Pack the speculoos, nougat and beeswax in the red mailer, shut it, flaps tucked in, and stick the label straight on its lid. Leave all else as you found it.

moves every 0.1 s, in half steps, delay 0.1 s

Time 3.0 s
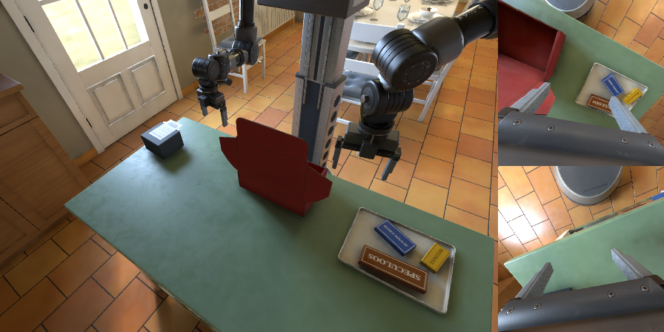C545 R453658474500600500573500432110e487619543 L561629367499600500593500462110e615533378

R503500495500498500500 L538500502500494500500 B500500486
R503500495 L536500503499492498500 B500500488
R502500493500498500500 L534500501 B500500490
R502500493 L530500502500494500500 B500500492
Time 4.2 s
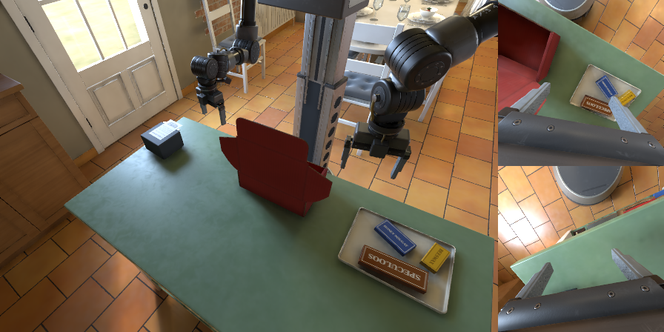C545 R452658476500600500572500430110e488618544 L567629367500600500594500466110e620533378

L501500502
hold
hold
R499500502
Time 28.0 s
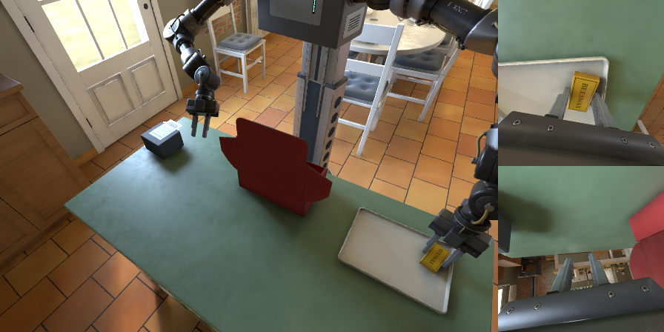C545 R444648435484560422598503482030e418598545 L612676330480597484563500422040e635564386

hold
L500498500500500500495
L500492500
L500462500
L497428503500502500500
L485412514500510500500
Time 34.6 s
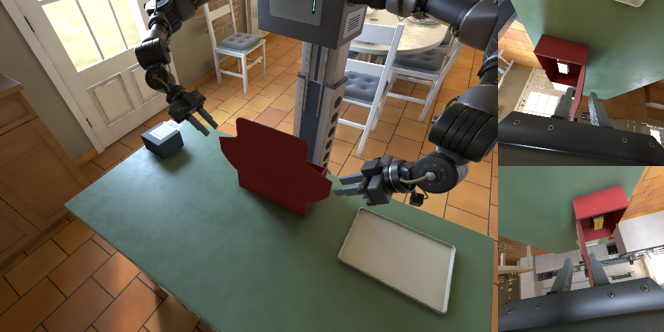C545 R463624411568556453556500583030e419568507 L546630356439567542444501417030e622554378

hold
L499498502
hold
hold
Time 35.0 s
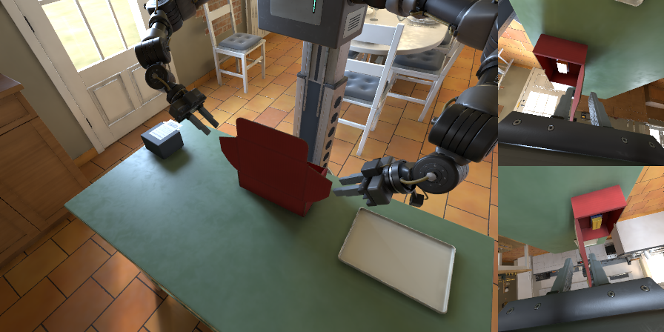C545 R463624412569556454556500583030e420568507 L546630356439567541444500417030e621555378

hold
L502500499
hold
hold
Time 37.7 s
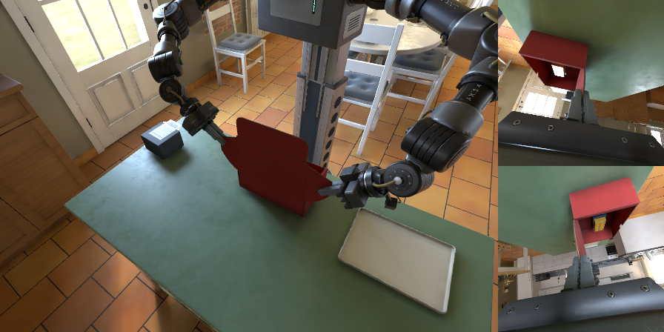C545 R473632406569556454556500583002e426573500 L538640362438567541444500417002e618560378

R506502507500520500500 L507500509500478500500
R511502509498528501500 L511500516498470501500
R513502509496532501500 L511500518499464502500
R513502509492532502500 L512502520495462505500
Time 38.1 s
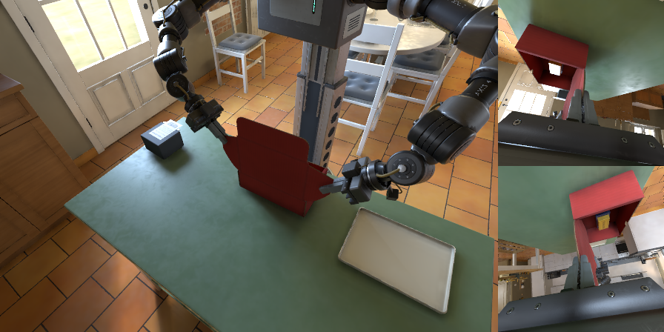C545 R474632407561556444567501574002e423576506 L539640364433567530458499409002e626561381

R515504508490530503500 L512502522493460506500
R514504506490528503500 L515502523494460508500
R516504506488528503500 L513504525494462508500
R516504504488528501500 L511504526494462508500
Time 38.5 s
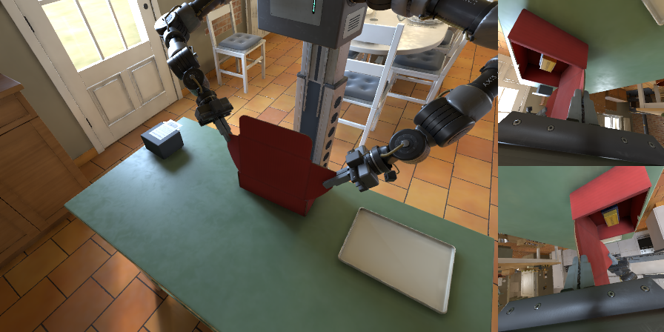C545 R477632409544553428582508556002e421586516 L542640369424564503489492401002e642560389

R516504504488526501500 L511504526494462508500
R513506503488524501500e514538519 L509504526494462510500
R513506501487524499500 L507504527494464510500
R513506501487524499500 L505504528494464510500
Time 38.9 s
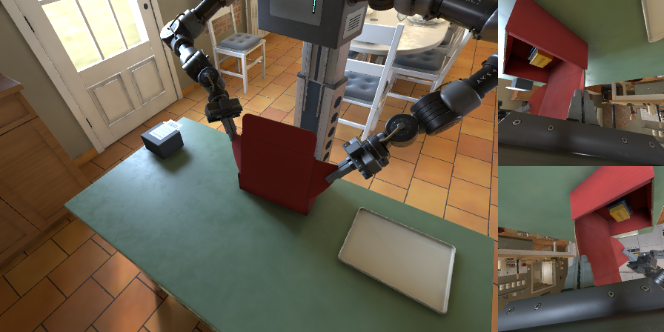C545 R480633410530547417591513540002e423594521 L544641374422559479517487402002e647560393

R513506501487524499500 L503506526494462510500
R513506501487522499500 L501506527495462512500e479542493
R513508501487522497500 L501506527493464512500
R513508501487522497500 L499506525493464512500
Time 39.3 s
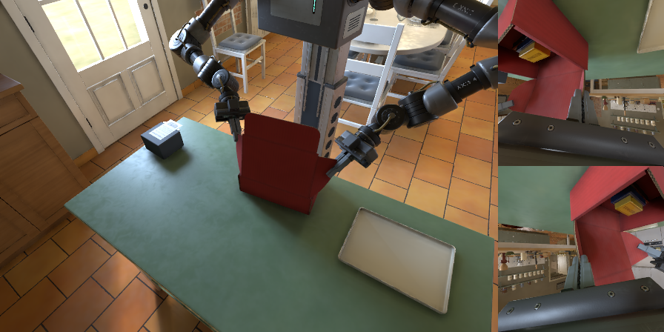C545 R482634411517541410596515525002e428602523 L545642378426553458541485410002e646565393

R513508501486522495500 L496506524495464512500
R512506497488522495500 L496504524497464511500
R511504495490522494500 L494504522499464511500
R509502493494520493500e545532490 L493502519501468510500e465612547
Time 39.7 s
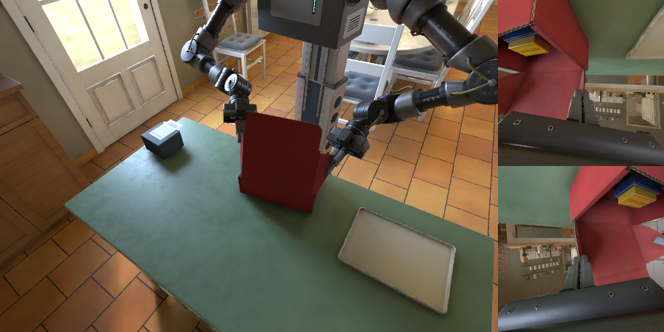C545 R485636411501533406599513506002e439615525 L545643383439546436567487427002e634590395

R509502493494518493500e542526488 L490502515501474510500e486608570
R509502493494518493500e542524486 L490500515500476508500e505612602
R511502493494520493500 L490500515501472510500e502628636
R512502492494522493500 L492500515501470510500e486626661
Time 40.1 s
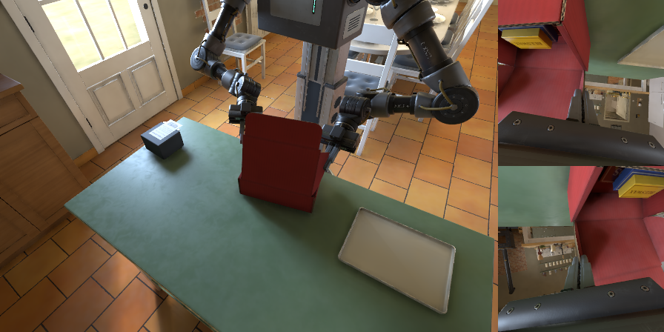C545 R486636410489531405599508491002e448621523 L544644386451544425581492442002e633614415

R512502492493524491500 L489498513501466510500e458620673
R514502492493528491500 L489498511501464512500e431604672
R515502494491530490500 L489500511499464513500e416580654
R515504496489530491500 L489502511495464514500e414556633
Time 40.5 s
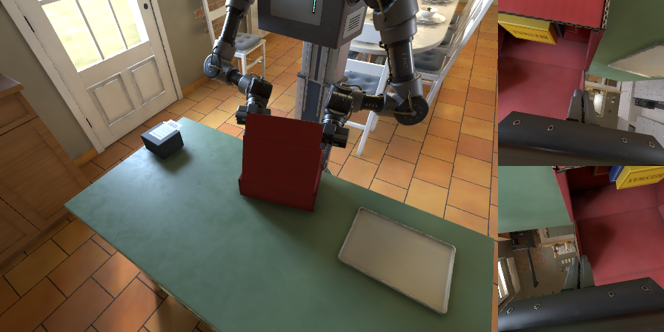C545 R488636409474529408597502474002e459625519 L542644388467542416593498462002e624632441

R514512505481524497500 L493508512485472514500e451528603
R512520515472516504500 L497516513473484516500e498508575
R510528522465508510500 L502520516464494514500e527496559
R509530525463502510500 L504522515462498513500e524494558
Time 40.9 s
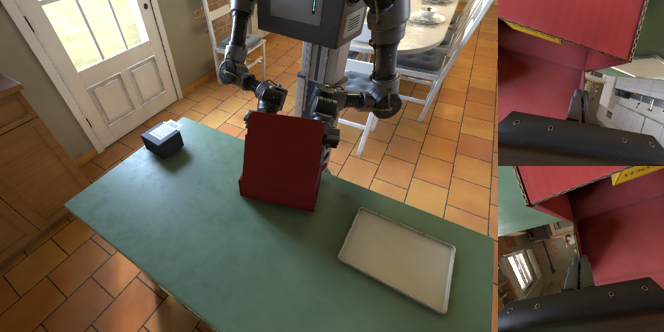C545 R491640411461511409592495460002e476631518 L541647391478525406597504478002e615639466

R506530523466500511500e542524532 L502522514466500511500e515494546
R503528518472500510514e547522527 L501520512472502510500
R503518512483502507500 L504514507481508499500
R504508507 L509506502489516489500
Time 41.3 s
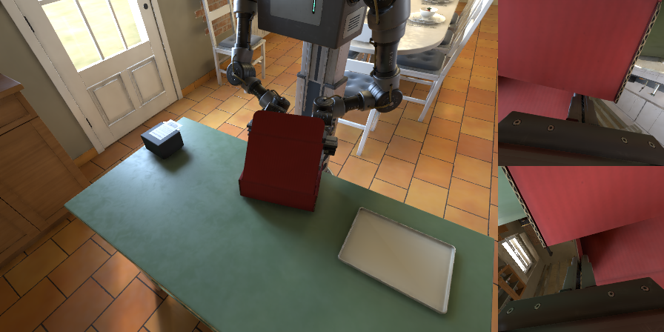C545 R492645414461491408592493462016e483634523 L542651393475505403597505475002e618638471

R512502522498500501500 L508502498495516489500
R521506546e510518545
R518504559503494503500e489518559
R508496558508488508500 L499498502498498499500
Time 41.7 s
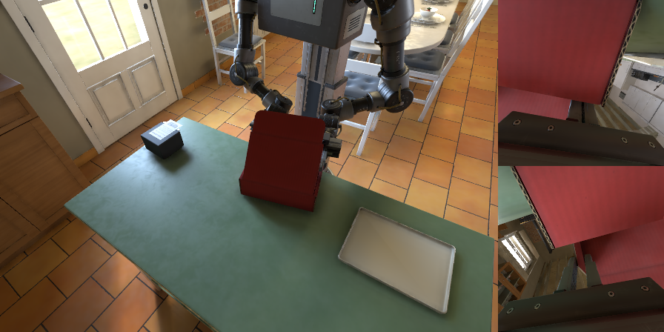C545 R495646422462490408593494463016e483637530 L543652393468504405595500468002e624636468

R489490542516482514500
R475488523519476518500
R466484513522472519500
R466484513522470519500
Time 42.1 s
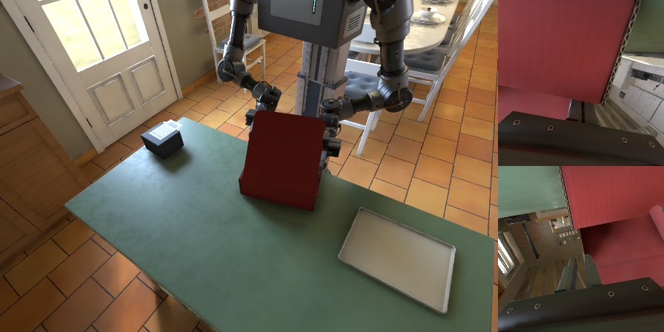C545 R492644428478499402597509478016e464634538 L543652393468505405595500468002e624636468

R466482513522470519500
R470480510522470519528
R475470501524470518500e389424495
R485462492524470518500e399416480
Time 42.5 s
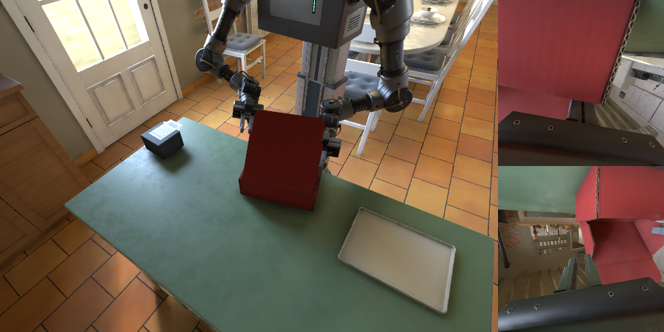C545 R486640430495511401597522498016e446626540 L543652393468504405595500468002e624636468

R491454482524472520500e406406466
R496448478522472519500e413396455
R499444475522470519500e419380446
R499444473524470518500
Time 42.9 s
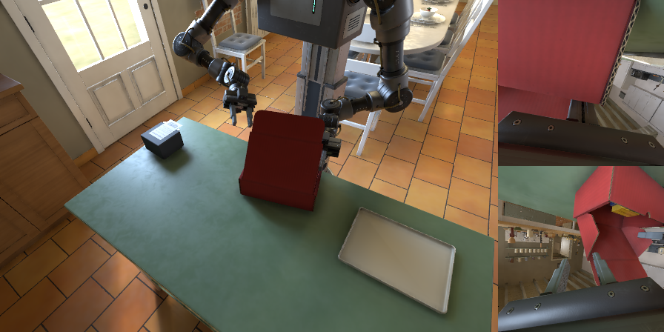C545 R485629426514529405591535524044e423602532 L543652393468505405595499468002e624636468

R499444473524470520500
R497442474524470520500
R498444476524470518500
R498446478526472518500
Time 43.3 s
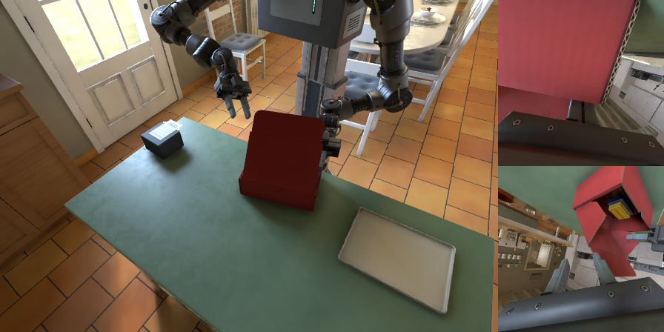C545 R485618422527546416578541548044e414574519 L543652393468505405595499468002e624636468

R506456476526472520500
R518470474526472520500e524388427
R534488472524470520500e538406421
R544502471524472520500e552430417
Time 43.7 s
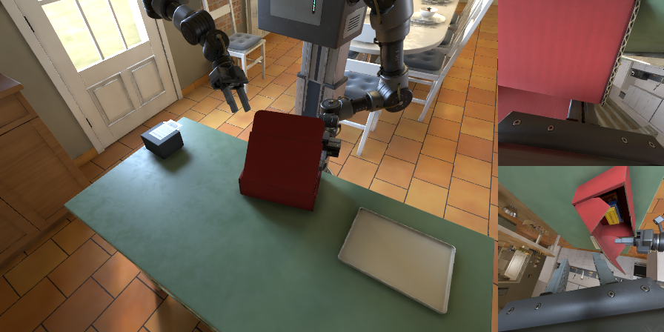C545 R487612417534562429563541566044e416556509 L543652393468504405595499468002e624636468

R550512472524472520500e563446419
R554512469524472518500
R552516471524472518500
R550512472522472519500
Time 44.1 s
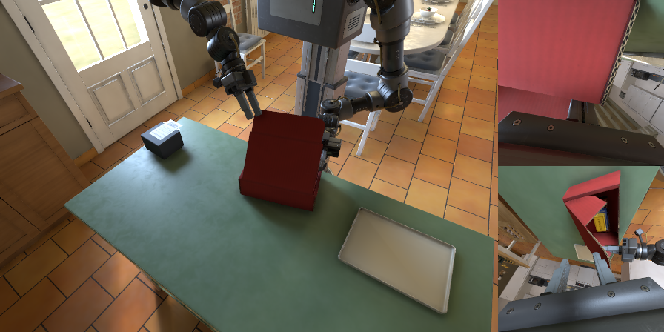C545 R497614411537577448542536583044e428544493 L543652393468504405595499468002e624636468

R535506482516480514500
R514502492
R500500500 L500498500
hold
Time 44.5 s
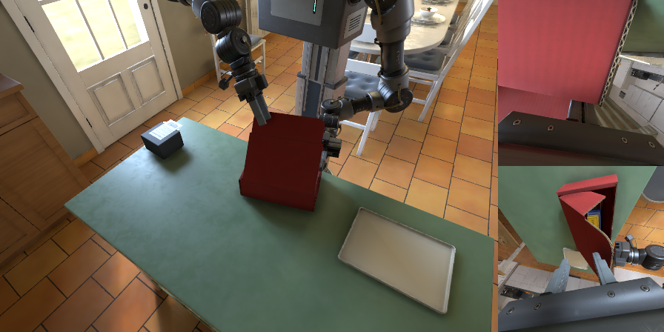C545 R503615408536584460529531591044e440539482 L543652393468504405595499468002e624636468

hold
hold
R506508513
R509518526500502500500
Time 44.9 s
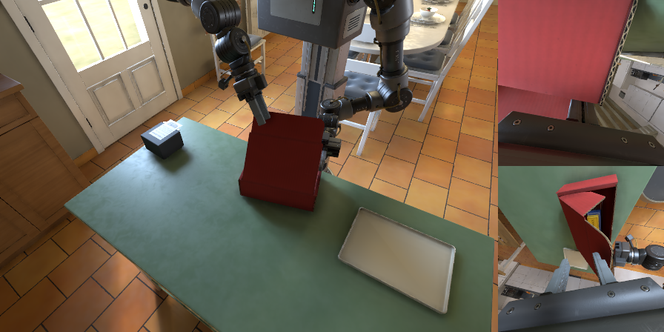C545 R503616409536584460529531590044e440539483 L543652393468505405595499468002e624636468

R509526533
R508532531
R509540526
R507544519e498528501
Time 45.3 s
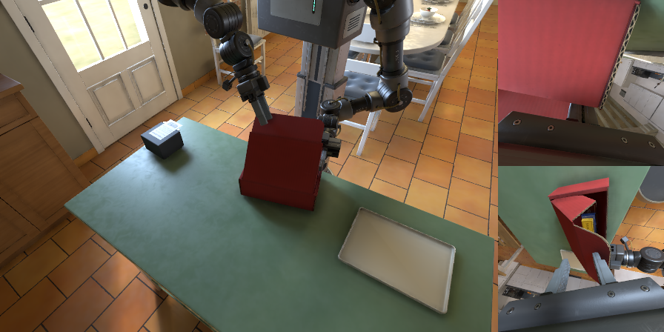C545 R505621414536584459531531590043e438543484 L543651393468502405595499468002e624636468

R501546504e501524498
R494544487
R491540475
R491542474
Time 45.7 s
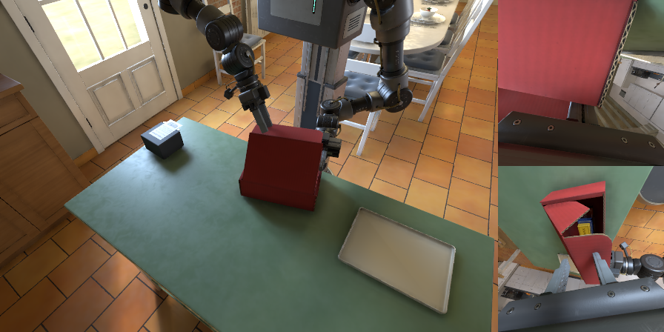C545 R505629413536584460530530590044e439548483 L543652393469504405595498469002e623636468

R491542474
R491542474498500501500
R491542474
R491542474
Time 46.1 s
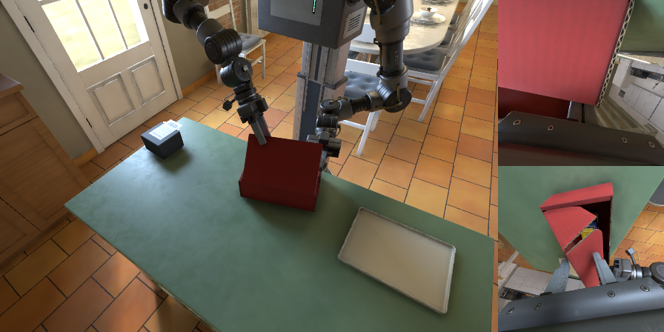C545 R503636408536584459530531590045e442554481 L543652393469504405595498469002e623636468

R493534483
L498498501501504502512
hold
L499498502
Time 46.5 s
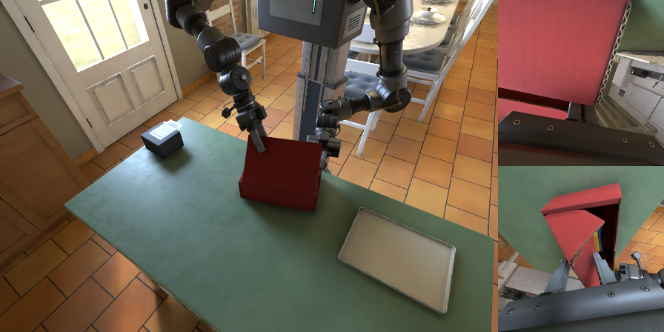C545 R502640406536584459530531590045e443556481 L543651393469504405595498469014e623636468

hold
L500500500501500502500
hold
hold
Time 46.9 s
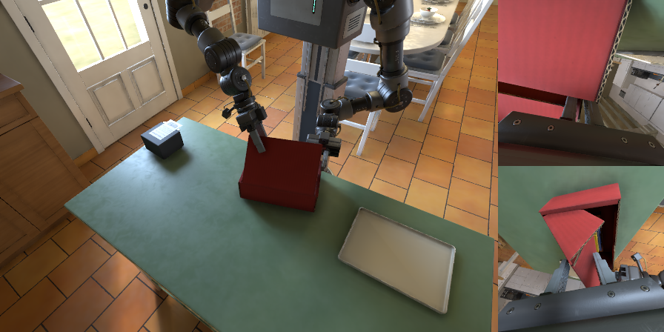C545 R502640406536584459530531590045e443556480 L543651393468503405595499468014e624636468

L505506509
L509508525
L518506549
R500504500498500501500 L523500570
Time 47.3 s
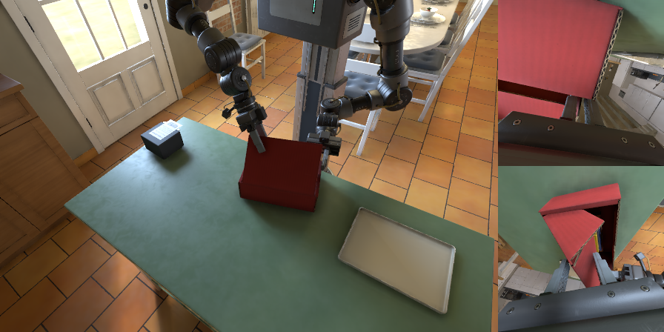C545 R502640406536584459530531590045e443556480 L544652396468504405595499468014e624636470

R501512504490500503500 L527498584e527480577
R503520510481500505500 L534496580e532474578
R504530515474500509500 L559488540500500500500
R505536517468500511500 L581480499502504499540
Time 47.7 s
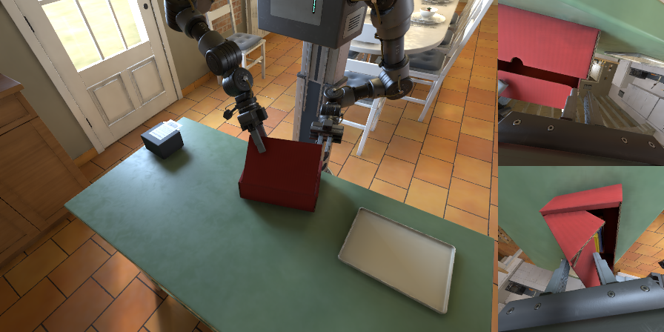C545 R503642408534581451529540587045e441559482 L551652412468504405595499468014e630632483

R504540515464500512500e477556531 L584474465505512496540
R504540514463500510500e484564531 L572472453509522493540
R503538510467502509500e491560527 L551470451511528493537
R502532508477500506500e499550519 L533470454512532492500
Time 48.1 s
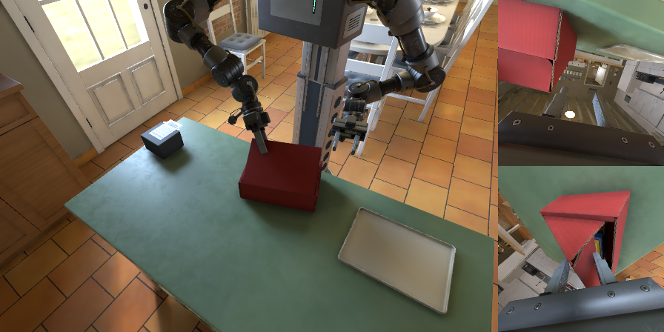C545 R504649411528568433525563574045e437569488 L567646406458509409591498458055e649621476

R499518504495498504500 L523472454514534492500
R499506502514494498503 L525472454514534492500
R501500502528494495500 L525472456514534492500
R501502504535498490508 L524474460514530492500
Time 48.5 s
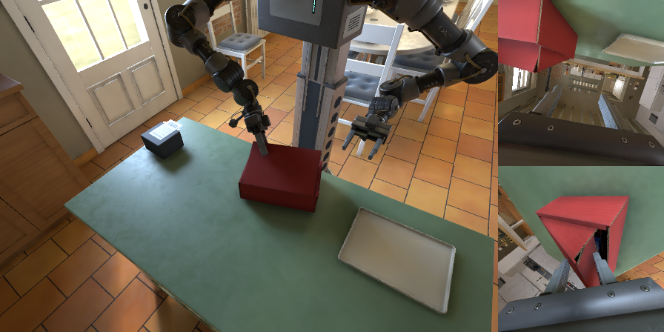C545 R504652412530570435522561576049e437571489 L573640396437522425576499436070e669593443

R502502506539500489500 L513482473509520493500
R500502506541500489509
R501502510537500490500
R501504512531502492515
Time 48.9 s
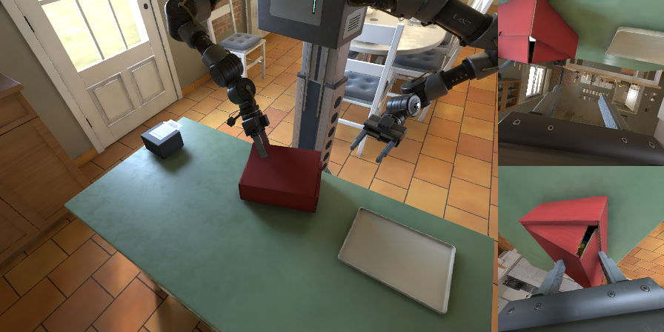C545 R504652413535581453526540588063e439567485 L575637392431526432570500429070e670582431

R502512514525500493500
R503516512519500495500
R503530512498500501500
R502542508477500506500e490538517
